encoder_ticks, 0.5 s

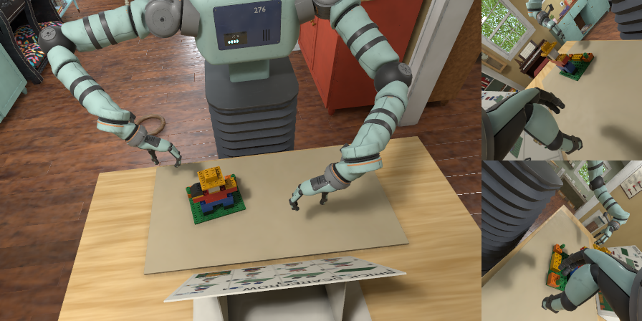R joints 19 89 -42 122 120 -47 -47, 316 -291 903, 1 0 -100, 19 98 0, 52, tips 12 6 105, 17 72 105, 4 69 106. L joints 56 37 -50 73 115 -79 -35, 517 97 896, 0 0 -100, 1 100 0, 56, tips 13 -5 104, 18 -74 106, 3 -73 105. Torso joints 301. Base. Camera 965 -72 1594, -67 0 -75, 9 99 -8
2261,3060,1566,3435,3409,1516,1516,52,12,6,105,17,72,105,4,69,106,2688,2464,1477,2879,3354,1151,1646,56,13,-5,104,18,-74,106,3,-73,105,301,0,0,2048

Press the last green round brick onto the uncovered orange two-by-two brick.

2228,3104,1585,3451,3453,1526,1475,56,12,4,104,17,73,105,4,73,106,2688,2463,1477,2879,3354,1151,1646,56,13,-5,104,18,-74,106,3,-73,105,301,0,0,2048
